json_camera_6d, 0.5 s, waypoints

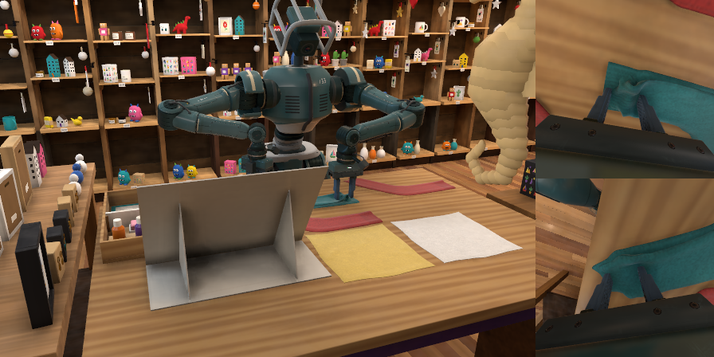R -38 41 1530, -1 94 33, 79 21 -58, 44. L 263 57 1479, 0 94 33, -95 10 -29, 44. Base. Camera 560, -1 -94 -33
{"right": {"position": [-0.038, 0.041, 1.530], "rotation": [0.614, -0.255, 0.746, 0.789, 0.208, -0.578], "gripper": 0.044}, "left": {"position": [0.263, 0.057, 1.479], "rotation": [0.304, 0.317, -0.898, -0.953, 0.098, -0.288], "gripper": 0.044}, "base": [0.000, 0.000, 0.000]}

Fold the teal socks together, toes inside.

{"right": {"position": [-0.032, 0.046, 1.526], "rotation": [0.614, -0.255, 0.747, 0.789, 0.207, -0.579], "gripper": 0.034}, "left": {"position": [0.257, 0.062, 1.478], "rotation": [0.305, 0.323, -0.896, -0.952, 0.101, -0.288], "gripper": 0.034}, "base": [0.000, 0.000, 0.000]}
